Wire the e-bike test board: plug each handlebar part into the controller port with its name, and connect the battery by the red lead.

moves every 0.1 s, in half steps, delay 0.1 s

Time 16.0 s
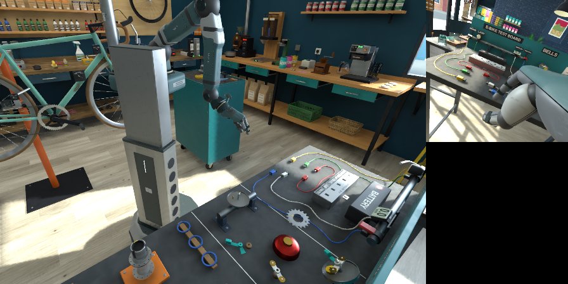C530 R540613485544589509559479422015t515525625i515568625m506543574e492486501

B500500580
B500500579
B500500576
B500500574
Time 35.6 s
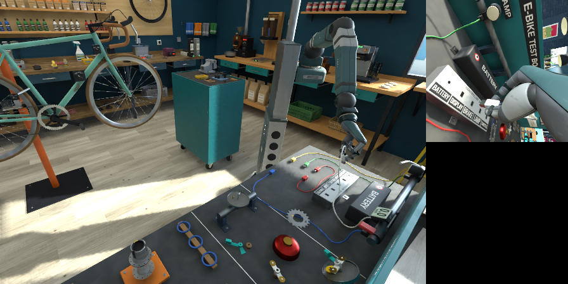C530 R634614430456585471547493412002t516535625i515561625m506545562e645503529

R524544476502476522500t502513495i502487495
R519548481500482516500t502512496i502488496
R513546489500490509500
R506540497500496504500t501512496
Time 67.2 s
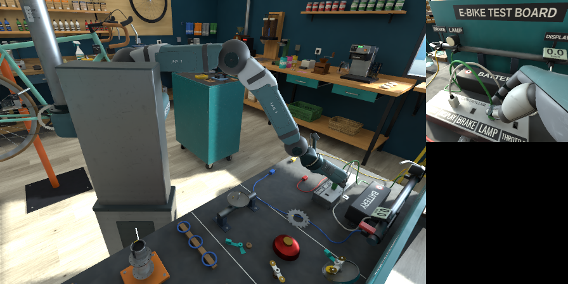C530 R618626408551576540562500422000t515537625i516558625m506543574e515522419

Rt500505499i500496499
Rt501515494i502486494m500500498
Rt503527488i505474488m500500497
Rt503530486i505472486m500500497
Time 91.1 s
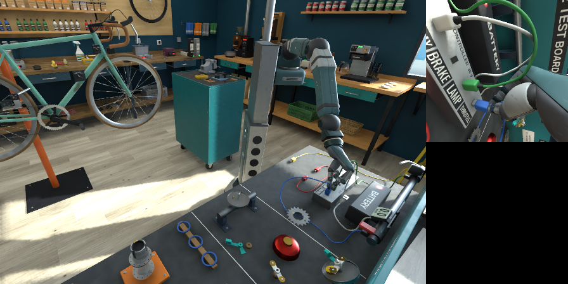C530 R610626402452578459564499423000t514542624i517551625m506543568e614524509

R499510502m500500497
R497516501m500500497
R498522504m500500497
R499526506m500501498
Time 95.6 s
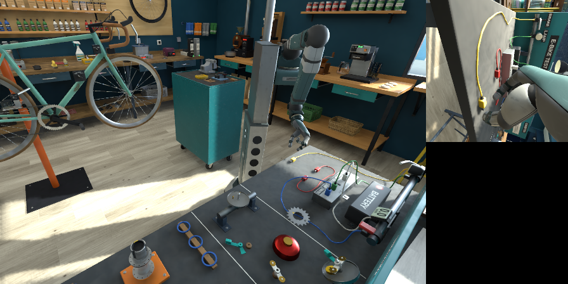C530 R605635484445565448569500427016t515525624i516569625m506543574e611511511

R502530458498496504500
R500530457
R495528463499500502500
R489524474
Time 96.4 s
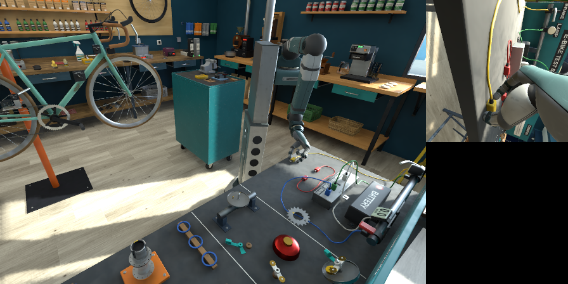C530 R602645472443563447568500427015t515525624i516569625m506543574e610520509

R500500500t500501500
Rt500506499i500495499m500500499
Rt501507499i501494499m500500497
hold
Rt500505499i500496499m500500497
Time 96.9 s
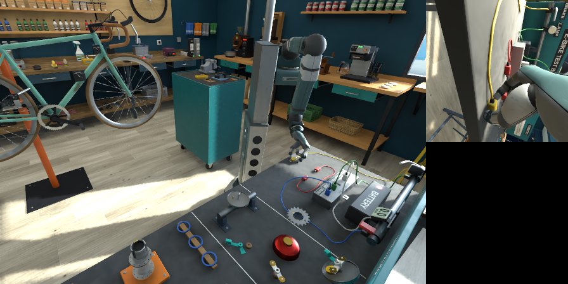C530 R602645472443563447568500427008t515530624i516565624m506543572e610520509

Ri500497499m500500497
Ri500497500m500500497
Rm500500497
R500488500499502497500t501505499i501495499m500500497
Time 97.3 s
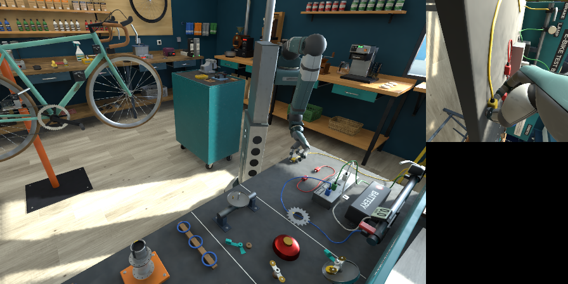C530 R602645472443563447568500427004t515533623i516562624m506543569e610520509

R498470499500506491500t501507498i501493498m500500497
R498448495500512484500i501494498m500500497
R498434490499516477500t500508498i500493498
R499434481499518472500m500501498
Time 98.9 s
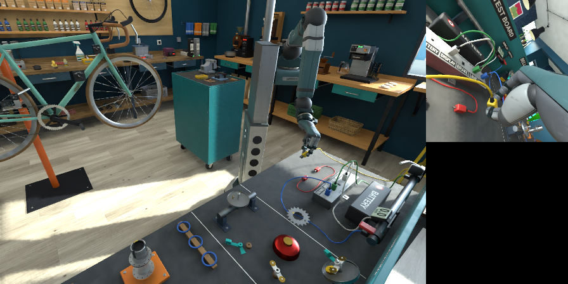C530 R601618442480591464513466407003t515534623i516561624m507545563e607495517

R496474448497520471500
R497478455498516474500
R496484464499514481500
R498490478499508488500
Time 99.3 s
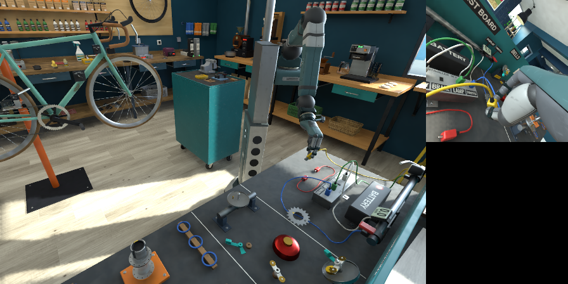C530 R601613432494593465494464407003t515534623i516561624m507545563e606495517

hold
hold
hold
B499500501
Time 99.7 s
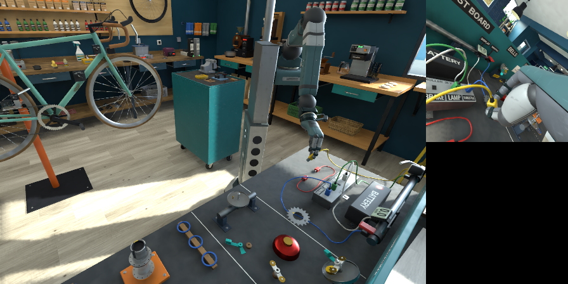C530 R601612430496593465491464407003t515534623i516561624m507545563e606495517

B496500504
B490500509
B484500514
B479500519
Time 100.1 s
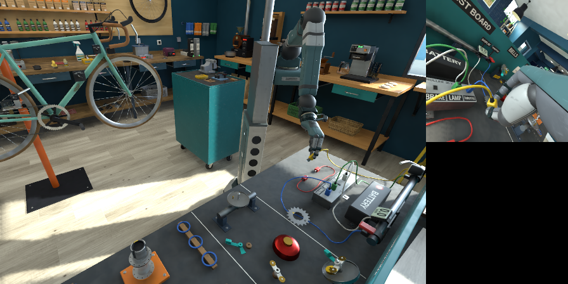C530 R601612430497593465493464407003t515534623i516561624m507545563e604495517

B474499523
B469499528
B464499531
R498500499 B460499535
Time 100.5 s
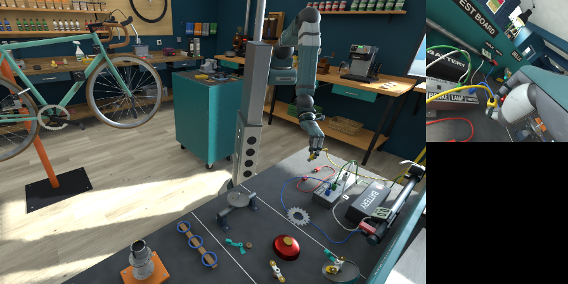C530 R601612430499593464500464407003t515534623i516561624m507545563e598495518

B455498540
R503500499 B451498544
B446498547
B442497550
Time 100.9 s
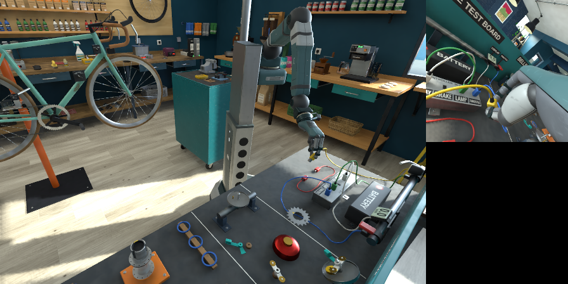C530 R602612430504593465511464407003t515534623i516561624m507545563e587496516

B438497555
B436497556
R500500500 B433496558
B430496562
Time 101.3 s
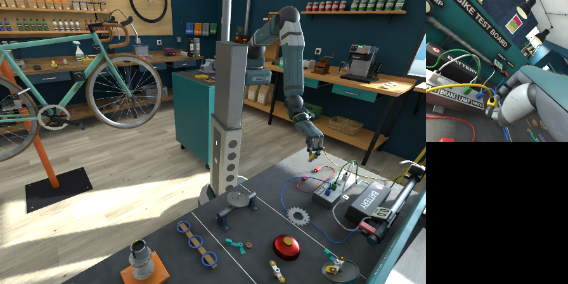C530 R601612430509593465524464410003t515534623i516561624m507545563e577496514

B428495564
B426495564
B424495566
B423495566
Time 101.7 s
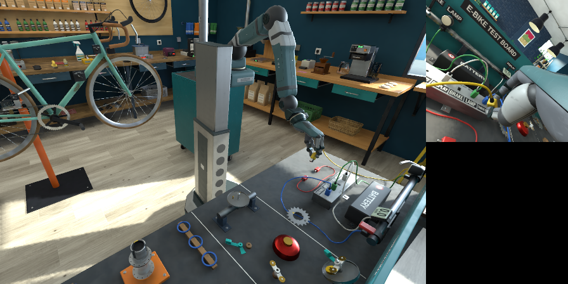C530 R602612431516593468543464417003t515534623i516561624m507545563e559495507

R500500500 B422495568
R502500501i502491497 B421495569
B421495569
B422494570
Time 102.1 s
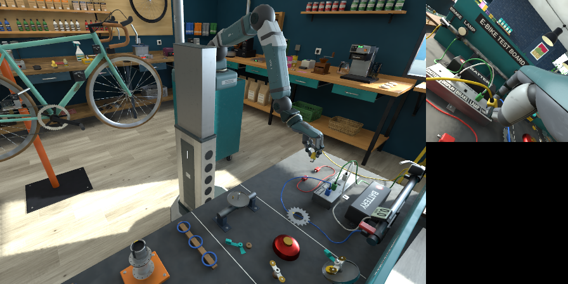C530 R602612431522593472559464427003t515534623i516561624m507545563e545495497

B422494568
B422495566
B424495564
B426495565
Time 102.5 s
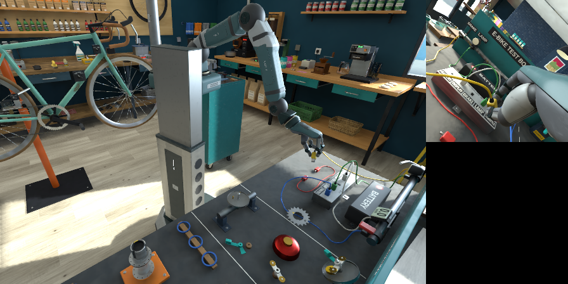C530 R602612431527593477572464440003t515534623i516561624m507545563e533495485

B428495563
B430495560
B433496558
B436496554
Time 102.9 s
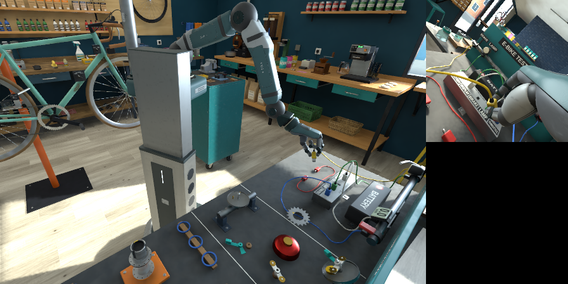C530 R602612432531593482582464454003t515534623i516561624m507545563e525495472

B439496551
R502500501 B443497549
B447497543
B451497540
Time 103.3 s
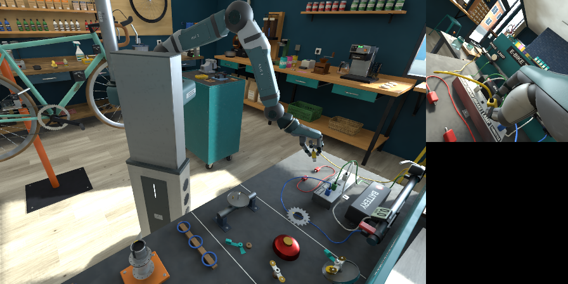C530 R602612432533593487587464466003t515534623i516561624m507545563e520495463

B455498537
B459498531
R500500500 B464499526
B469499523
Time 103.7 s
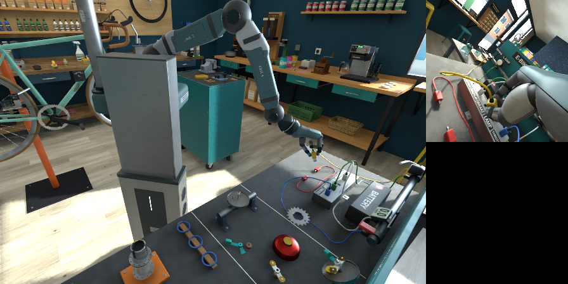C530 R603612433534593491591464477003t515534623i516561624m507545563e517495451

B475499518
R500500500 B480499514
B485500509
B490500506
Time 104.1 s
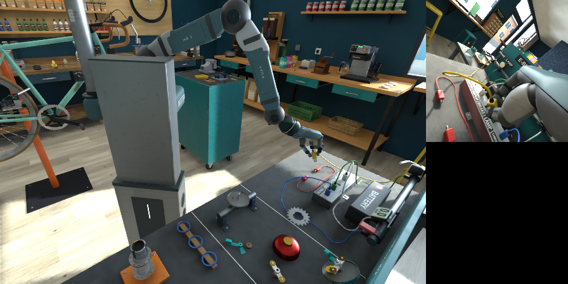C530 R602612432535593492591464481003t515534623i516561624m507545563e516495447

hold
B499500503
B499500504
B498500505
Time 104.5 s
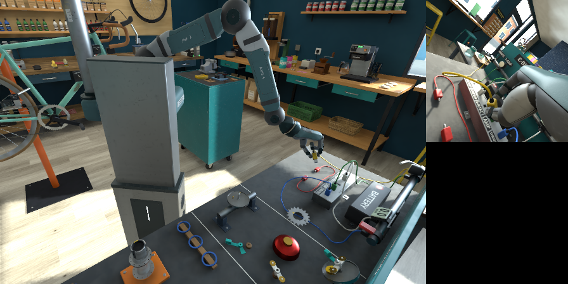C530 R602612431535593492592464482003t515534623i516561624m507545563e516496445

B497500505
B496500504
B495500505
B494500505
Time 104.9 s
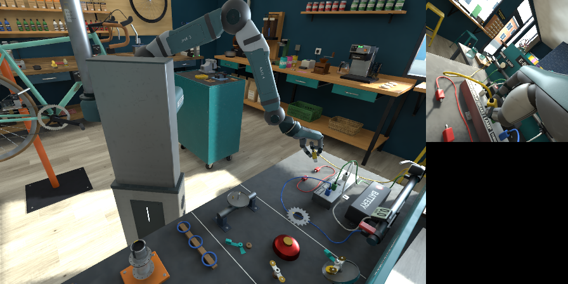C530 R602612432535593493592464483003t515534623i516561624m507545563e516496445

B493500506
B492500506
B492500506
B491500507
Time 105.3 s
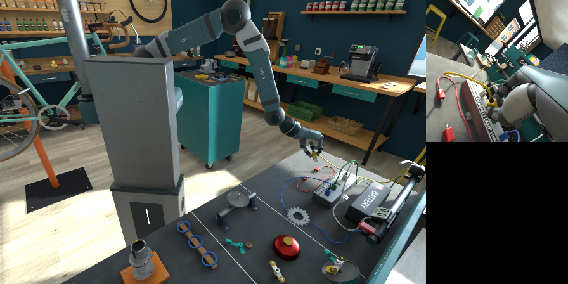C530 R602612432535593494592464484003t515534623i516561624m507545563e516496443

B491500508
Rt502508498 B490500509
B490500509
B489500509
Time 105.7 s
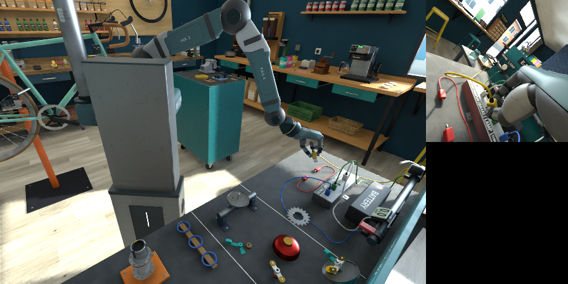C530 R602612432535593494592464487003t516534623i516560624m507545563e515496441

B489500509
B489500509
B489500510
B488500510
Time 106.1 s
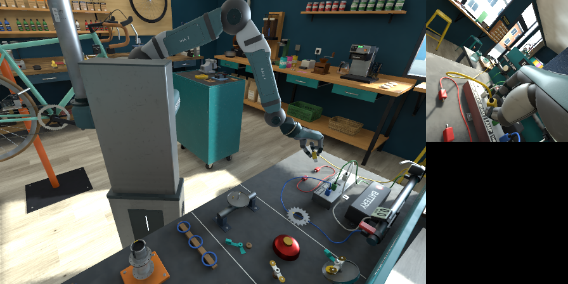C530 R602612432535593495593464489003t516534623i516561624m507545563e515496438

B488500510
B489500510
B489500510
B490500510
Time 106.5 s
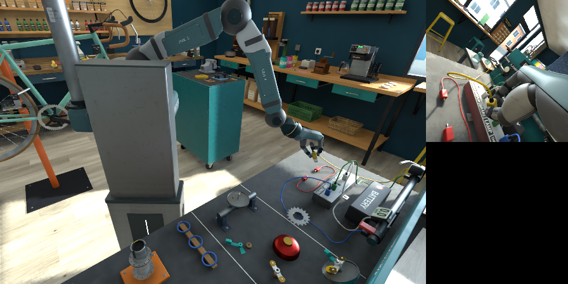C530 R602612432535593496593464492003t516534623i516561624m507545563e515496436

B490500509
B491500509
B491500508
B491500508
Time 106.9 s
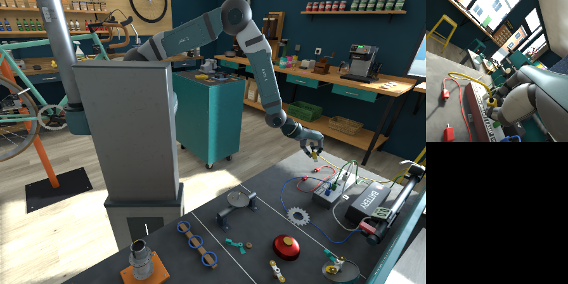C530 R602612432535593497593464494003t516534623i516561624m507545563e515496434

B492500507
B493500507
B494500505
B495500505
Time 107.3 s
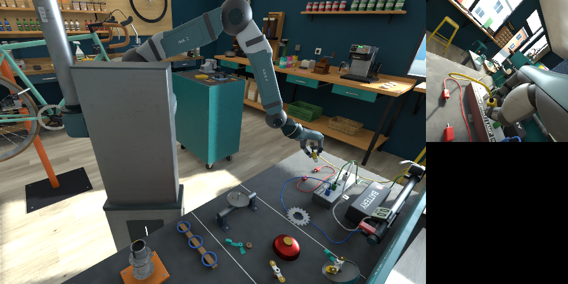C530 R602612432536593498593464496003t516534623i516561624m507545563e515496432

B496500504
B496500504
hold
B499500502
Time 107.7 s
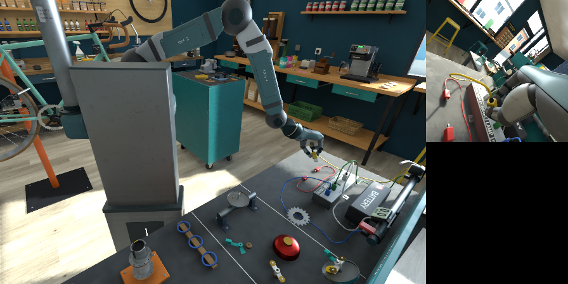C530 R602612432536593498593464497003t516534623i516561624m507545563e515496431

hold
hold
hold
hold
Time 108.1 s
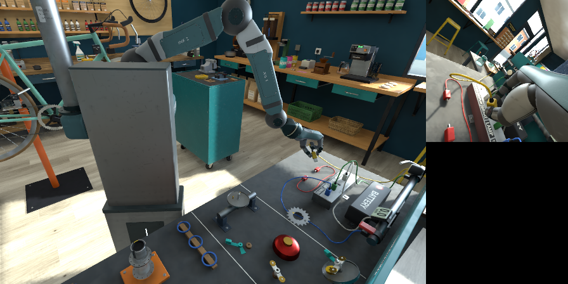C530 R602612432536593498593464497003t516534623i516561624m507545563e515496431

hold
hold
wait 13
R510500494509506500500
R518500487517514502500
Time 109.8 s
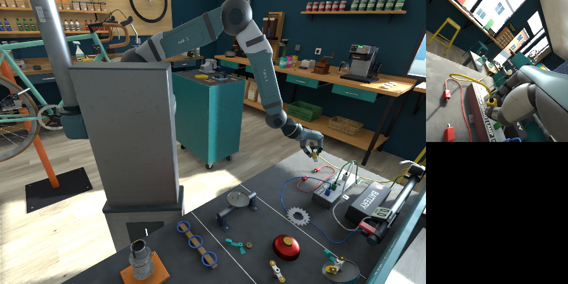C530 R603612432536593500593464495003t516534623i516561624m507545563e515496431

R525500484525520504500
R527500483528522503500
R530500482529522502500
R529500479529524502500
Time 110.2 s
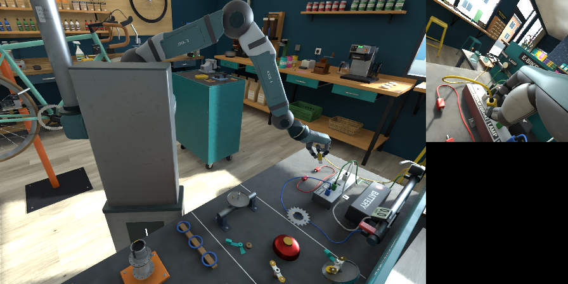C530 R608612429534593510592469478003t516534623i516560624m507545563e516498430

R529500479529524502500
R528500481529524502500
R528500481529522502500
R528500481527524501500
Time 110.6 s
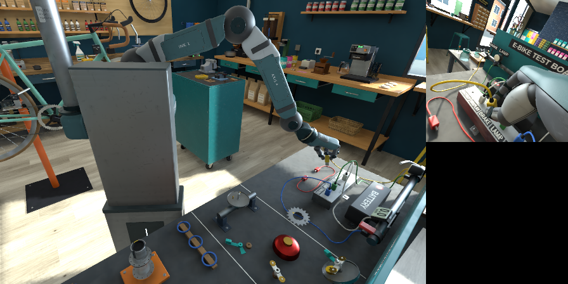C530 R615612426536590525586478454003t516534623i516560624m507545563e517502427

R529502479527524501500
R529502479527524501500
R528508477527524501500
R527518476527524501500
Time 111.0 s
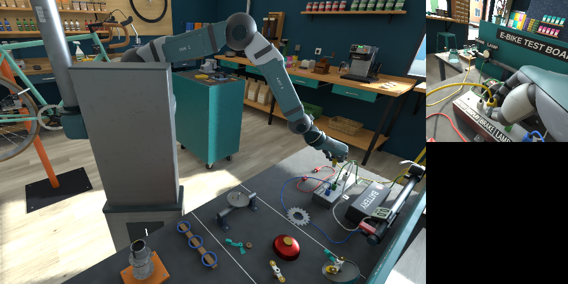C530 R620612422540585535579488439003t516534623i516560624m507545563e518505426

R524532472526524498500
R523542469524524497500
R516548474520520497500
R509550482513514498500t500511497i501490497
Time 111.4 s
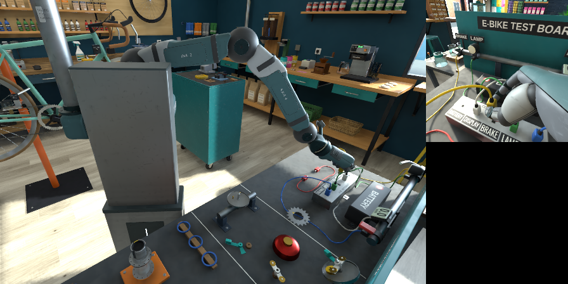C530 R626619417547577542567500426003t516534623i516560624m507545563e521514423

R505544491505506498500t501514496i502487496
R502536496t501516495i502485495
R499520497t502519493i503482493
Rt502517494i502483494
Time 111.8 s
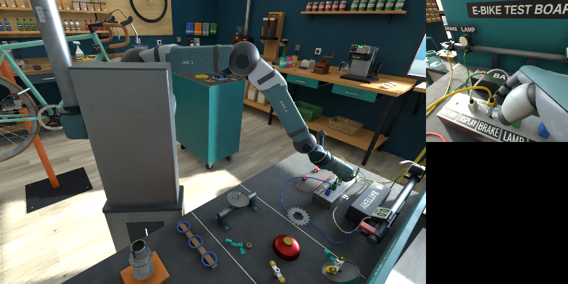C530 R627628416549575544564503423002t515535623i517561624m507545563e522524422

Rt501514495i501486495
Rt501509497i500491497
hold
R499502502502502501500
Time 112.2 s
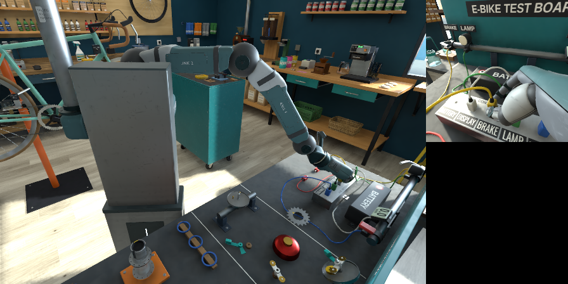C530 R627628416549575544564503423003t515535624i516561625m507545563e522524422

R498506504504502502500
R498508504504502502500
R499508502
R498506499
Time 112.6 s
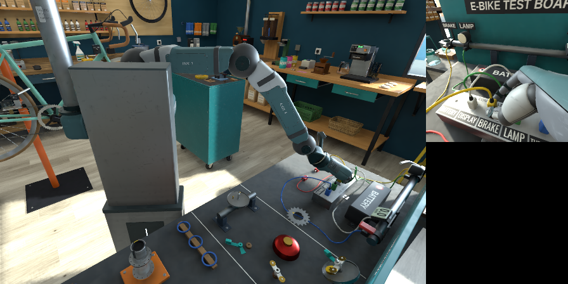C530 R627629416549575544563505423003t515535624i516561625m507545563e522525422

R498504499
R501504498
R502504496i501490497
R503504495500502500500t502513496i502487496
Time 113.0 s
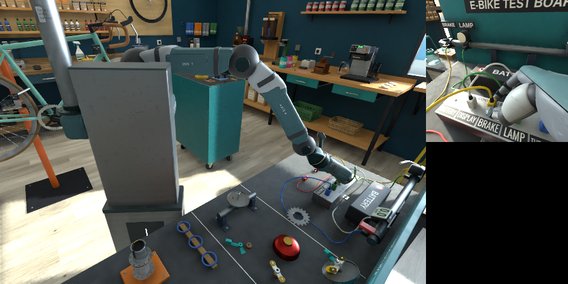C530 R627629416549575544563505423003t515535624i516561625m507545563e522526422

R504504493t501515495i502485495
R502506496t501518494i503482494
R500508500t501519493i503481493
R498508504500500500500t501518493i503482493
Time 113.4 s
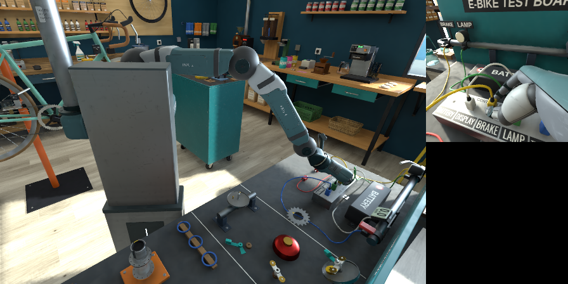C530 R627630415549575544563505422002t516535624i516560625m507545562e522527422

R495512504t502521492i504479492
R495514504t502523491i504477490
R495518504
R495518504
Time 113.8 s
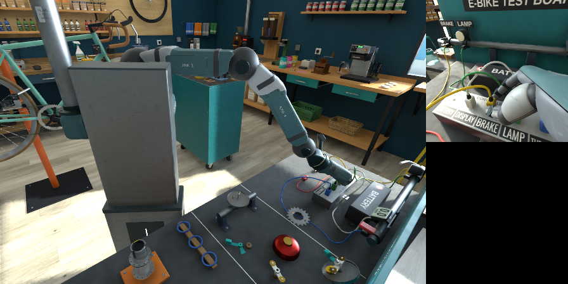C530 R626631416549575544563505422002t519535624i524559625m507545562e522527422

R498518504t499524490
R500518504
R500520504
R501502503
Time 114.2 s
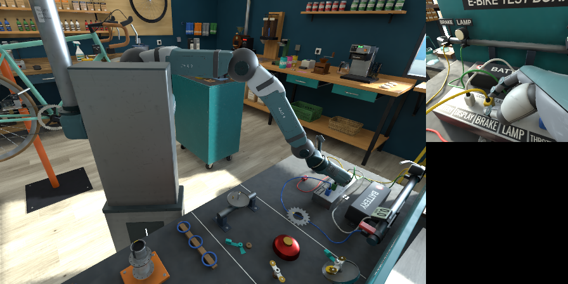C530 R626632416550575544563504422003t520533624i526557624m507545562e522528422

hold
R504502502
hold
hold
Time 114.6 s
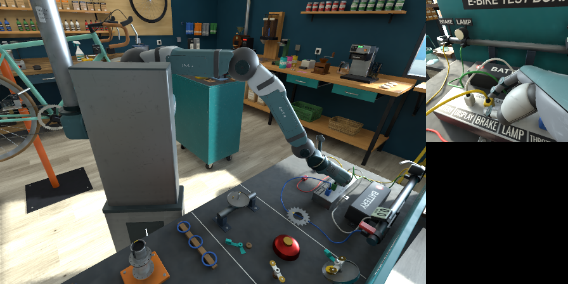C530 R626632415549575544563505422003t519533624i526557624m507545563e522527422

hold
R502506501511508506500
R501508498519516510500
R500512500516512508500
R499516502i494482492
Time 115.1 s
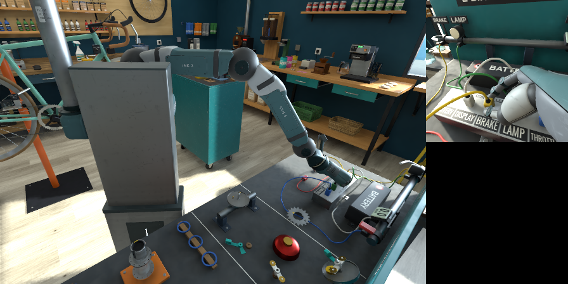C530 R626632415549573547558512419003t518533624i526556624m507545563e522527422

R497518501
R496520500
R495522502i497480491
R495522504
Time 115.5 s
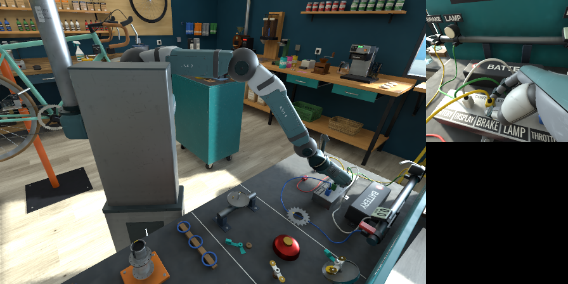C530 R626632415550573547556514419002t517534624i522558625m507545562e522528421

hold
hold
hold
R496512503502500501500
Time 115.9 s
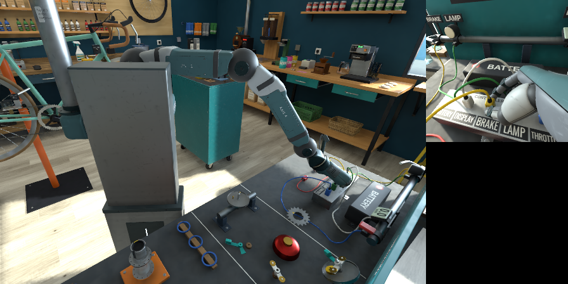C530 R626632415550573547556514419002t517534624i522558625m507545562e522528421

R499502502
R503498504t501518493i497484493m500500502
R506494506t499505498i495496498m500499506
Rt499495500i495506500m500497509
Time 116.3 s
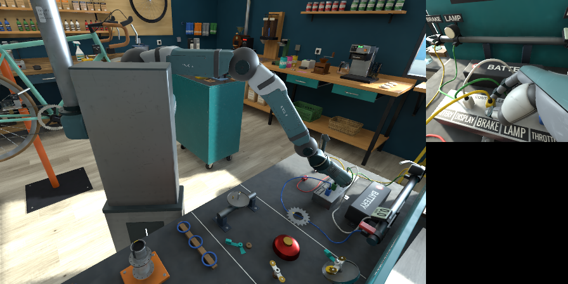C530 R627631415549573548556515419003t514533624i519559625m507544564e522527422

R502496505498498499500t501494501i497508501m499499509
R500490504490490497500t502494501i497508501m499501508
R501482503481484497500i498505501m499502507
R501478503476480498500t500499500i499501500m500501503
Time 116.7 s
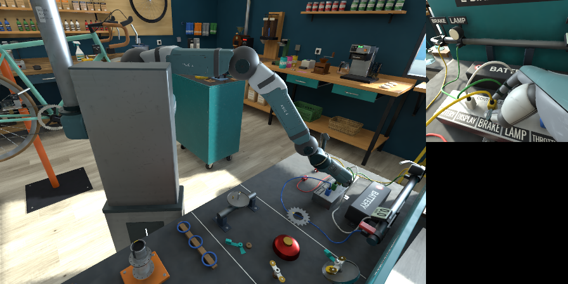C530 R627630416548575545561509421013t515527625i515567626m506544575e522526422

R503476504478480499500i500499500m501500500
R501486503487488500500m500500498
hold
Ri500499500
